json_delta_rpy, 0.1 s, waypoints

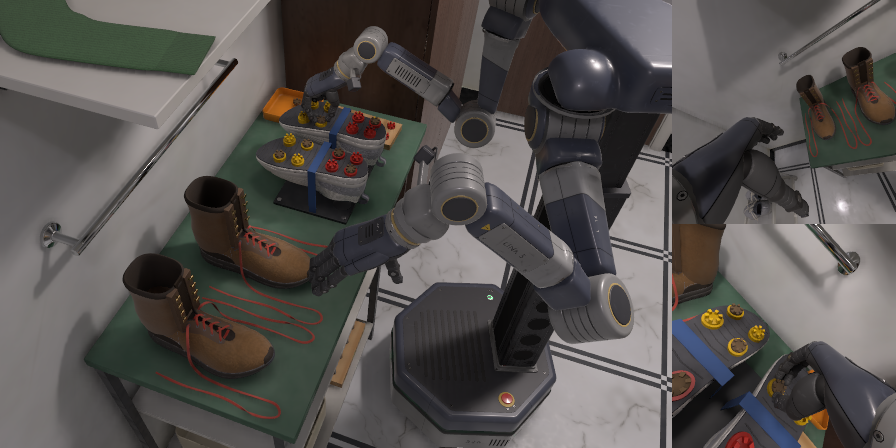R 492 -221 172, 0 0 -100, 100 -8 0, 16, tips 14 29 124, 24 61 125, 6 60 125, -10 43 56, -22 42 51. L 402 441 411, 0 0 -100, -100 0 0, 96, tips 15 12 123, 21 -106 124, 4 -106 125, -13 -107 122, -28 -104 102. Base. Camera 427 972 1144, 1 -65 -76, -100 -3 1

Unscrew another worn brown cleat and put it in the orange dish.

{"right": {"position": {"x": 0.0, "y": -0.7, "z": -2.4}, "rotation": {"roll": 0.3, "pitch": 0.4, "yaw": 22.5}, "grip": 0.01, "thumb": {"thumb_x": -2.0, "thumb_y": 8.0, "thumb_z": -2.0}, "index": {"index_x": -0.8, "index_y": -3.1, "index_z": -1.0}, "middle": {"middle_x": 1.0, "middle_y": -4.0, "middle_z": -1.0}, "ring": {"ring_x": 0.2, "ring_y": 0.4, "ring_z": -0.4}, "little": {"little_x": 0.5, "little_y": -0.2, "little_z": 0.5}}, "left": {"position": {"x": 0.4, "y": 0.1, "z": -0.1}, "rotation": {"roll": -0.1, "pitch": 0.1, "yaw": 0.0}}, "base": {"forward": 0.0, "left": 0.7, "turn_left": 0.0}}
